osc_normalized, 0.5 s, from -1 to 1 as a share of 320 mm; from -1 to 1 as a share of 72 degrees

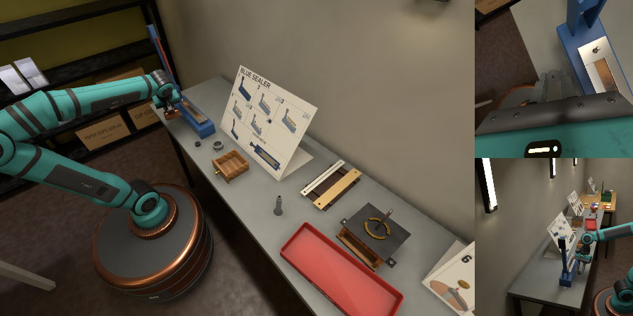R 425 83 77, 25 45 -86, 87 -49 -1, 24. Base. Camera -87 -796 710, 50 46 -74, 60 -80 -9

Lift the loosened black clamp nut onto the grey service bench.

[0.003, 0.020, -0.138, -0.003, 0.005, -0.388, 1.00, 0.000, 0.000, 0.000]
